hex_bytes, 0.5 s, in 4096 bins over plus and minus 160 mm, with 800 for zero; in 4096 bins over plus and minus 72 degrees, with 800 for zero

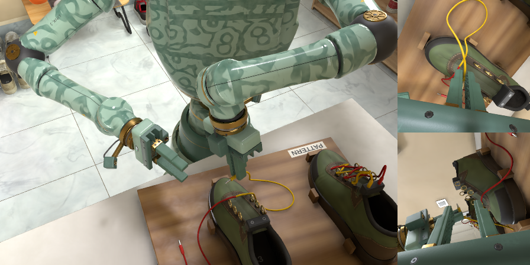R -33 716 522, 75 8 -66, -3 100 9, 34. L 83 690 501, 18 97 -17, 61 -25 -75, 6. Base. Camera 862, 0 75 66, 100 -1 0

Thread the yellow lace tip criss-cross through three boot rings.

7C382FADF7DE78F80AB148048579B482A8416FFFFF800800800
